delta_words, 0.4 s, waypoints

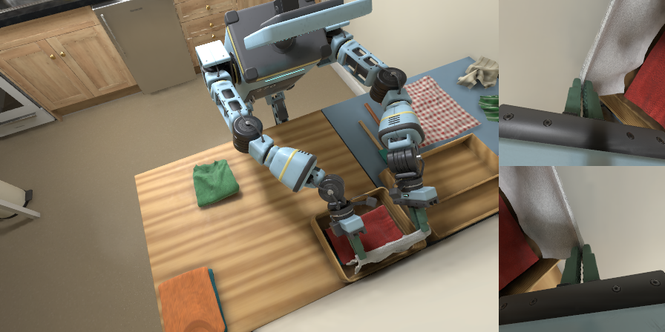R 283 731 95, 38 47 -80, 7 -88 -48, 5. L 481 734 170, 26 48 -84, -31 86 40, 6. Base. Camera 1704, -4 88 47, 100 5 0

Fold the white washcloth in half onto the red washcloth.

R down 8 tipaway 1 open 2 L right 2 down 8 near 2 tipaway 0 open 2 B500500500
